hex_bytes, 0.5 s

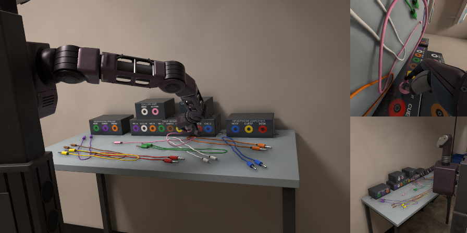R 30 319 1310, 27 57 77, -94 -1 34, 0, tips 14 32 104, 13 50 106, 6 38 52, -9 37 47, -19 35 43. Base. Camera 363, -2 19 98, 100 8 0

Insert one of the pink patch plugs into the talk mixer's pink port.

7BF7FA84E7E08027F0FFF800800800800800800800800800800800800800800800800800800
